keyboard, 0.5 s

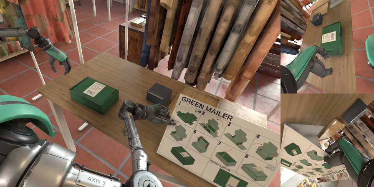R 186 565 456, 94 9 -33, 25 51 83, 0, tips 15 39 124, 23 52 125, 6 53 124, -10 42 56, -22 42 51. L -408 547 769, -15 99 0, -99 -15 -4, 40, tips 15 -19 125, 24 -74 125, 6 -74 125, -10 -40 66, -21 -39 59. Base. Camera 714, 5 66 75, 100 -7 0

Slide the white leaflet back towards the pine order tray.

R> a69 f1 w42
